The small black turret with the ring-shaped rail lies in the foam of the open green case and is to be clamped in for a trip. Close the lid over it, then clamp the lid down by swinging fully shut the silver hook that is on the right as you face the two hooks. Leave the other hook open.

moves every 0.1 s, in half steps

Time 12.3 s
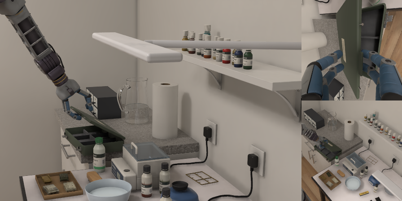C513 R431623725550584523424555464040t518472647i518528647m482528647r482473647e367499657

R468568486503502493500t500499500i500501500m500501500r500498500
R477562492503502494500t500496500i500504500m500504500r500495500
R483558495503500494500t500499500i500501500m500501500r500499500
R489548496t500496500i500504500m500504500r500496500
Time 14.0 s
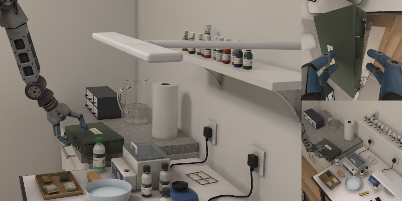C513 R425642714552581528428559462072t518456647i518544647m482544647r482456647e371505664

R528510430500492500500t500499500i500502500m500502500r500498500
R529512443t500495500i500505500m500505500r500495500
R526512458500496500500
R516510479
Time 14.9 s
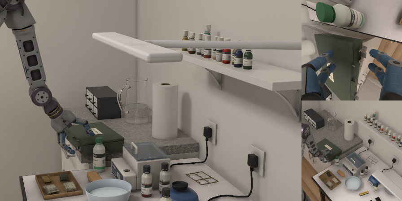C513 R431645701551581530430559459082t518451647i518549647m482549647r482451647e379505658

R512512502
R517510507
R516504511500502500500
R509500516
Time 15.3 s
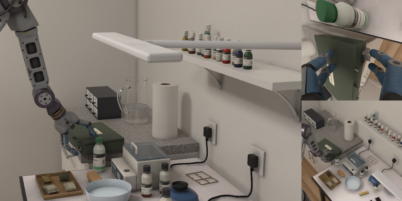C513 R435647703551581529430559459082t518451647i518549647m482549647r482451647e381507659

R501498516
R498490510
R499482504i500499500
R500476502
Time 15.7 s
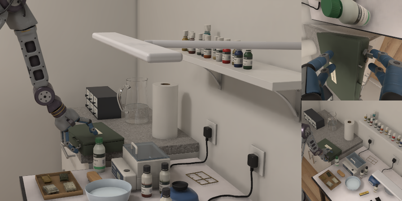C513 R435645705551581529430559459083t518451647i518550647m482549647r482451647e379506659

R497476506i500498500
R496478509
R494482511
R493486513i500498500
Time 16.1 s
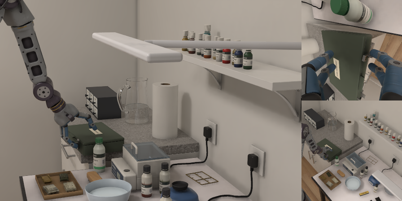C513 R434640707551581529430559459083t518451647i518549647m482549647r482451647e377503657

R493490513
R496496509i500498500
hold
hold
hold
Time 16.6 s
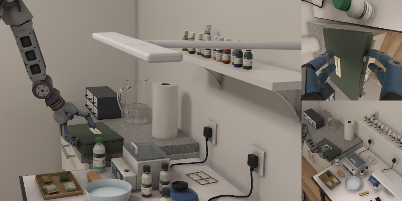C513 R433639708551581529431559459082t518451647i518549647m482549647r482451647e375503658

R492498490500502502500
R479492482502504502500t500498500i500501500m500502500r500498500
R466476477t500495500i500506500m500506500r500494500
R460460476t500491500i500510500m500509500r500491500
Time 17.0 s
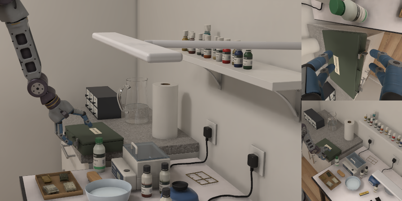C513 R429637705551581529429559461084t518449647i518549647m482551647r482450647e372500655

R458434477t500489500i500512500m500511500r500489500
R459416482t500488500i500512500m500511500r500489500
R464406487t500489500i500512500m500512500r500488500
R469416492t500489500i500512500m500512500r500488500
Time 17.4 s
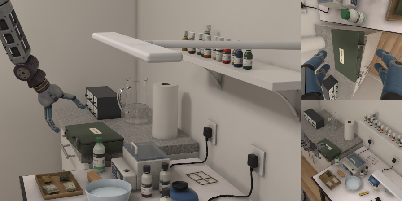C513 R420618701551581529430559461117t518433647i518566647m482566647r482434647e360489642

R480448496i500510500m500510500r500490500
R492482500t500494500
R502500502498500502500r500498500
hold
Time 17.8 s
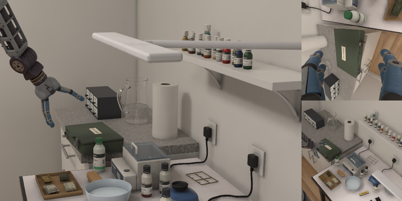C513 R418614701551581529429558460126t518426647i518574647m482574647r482426647e356486636

hold
hold
hold
hold
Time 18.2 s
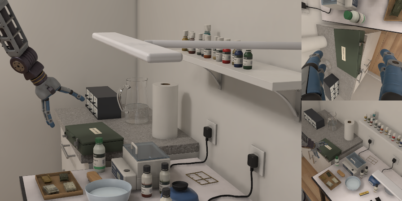C513 R418614701551581529429558460126t518426647i518574647m482574647r482426647e356486637

hold
hold
hold
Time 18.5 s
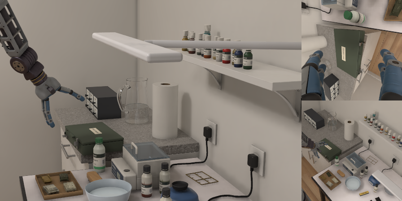C513 R418614701551581529429558460126t518426647i518574647m482574647r482426647e356486637

hold
hold
hold
hold
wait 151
done
